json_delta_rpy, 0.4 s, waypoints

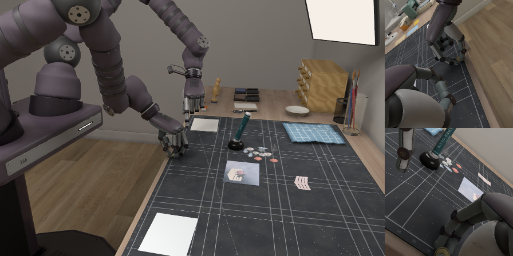R 453 198 18, 7 2 -100, 98 17 8, 5, tips 15 32 140, 24 51 141, 6 53 141, -9 33 70, -22 32 62. L 443 393 75, 0 0 -100, -34 94 0, 0, tips 32 -82 98, 22 -121 137, 5 -32 67, -9 -30 61, -22 -31 56. Camera 828 -732 509, -29 88 -37, 95 32 2

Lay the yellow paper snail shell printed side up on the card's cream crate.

{"right": {"position": {"x": -1.7, "y": -0.3, "z": -3.9}, "rotation": {"roll": -0.2, "pitch": -0.1, "yaw": 0.1}, "grip": 0.00, "thumb": {"thumb_x": 0.9, "thumb_y": 5.1, "thumb_z": -2.0}, "index": {"index_x": -0.8, "index_y": -2.5, "index_z": -1.8}, "middle": {"middle_x": 0.0, "middle_y": -3.6, "middle_z": -2.0}, "ring": {"ring_x": 0.0, "ring_y": 0.0, "ring_z": -4.0}, "little": {"little_x": 0.0, "little_y": 1.0, "little_z": -3.0}}, "left": {"position": {"x": 0.1, "y": -0.1, "z": -0.9}, "rotation": {"roll": 0.3, "pitch": 0.1, "yaw": 0.5}, "thumb": {"thumb_x": 0.0, "thumb_y": -0.1, "thumb_z": 0.1}, "index": {"index_x": 0.3, "index_y": 0.9, "index_z": 0.0}, "middle": {"middle_x": 0.0, "middle_y": 1.0, "middle_z": 0.8}, "little": {"little_x": 0.0, "little_y": -0.1, "little_z": 0.0}}}
